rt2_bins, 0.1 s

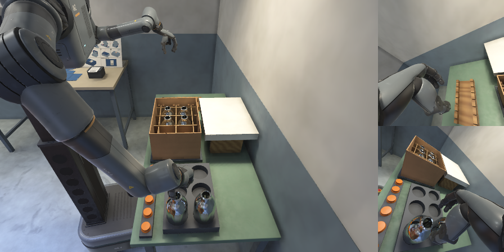R 393 -430 232, -1 1 -100, 62 78 0, 62, tips 17 7 123, 27 86 125, 6 86 125, -13 40 67. L 478 400 453, 1 0 -100, -90 -43 -1, 44, tips 17 -16 124, 26 -77 124, 6 -77 125, -13 -40 66. Base. Camera 333 -849 832, 17 77 -61, 98 -21 1

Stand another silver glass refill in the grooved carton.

0 128 128 128 128 128 128 89 128 128 128 128 128 128 128 128 128 128 128 128 128 128 128 128 128 128 136 128 128 128 128 128 128 128 128 128 128 128 128 128 128 128
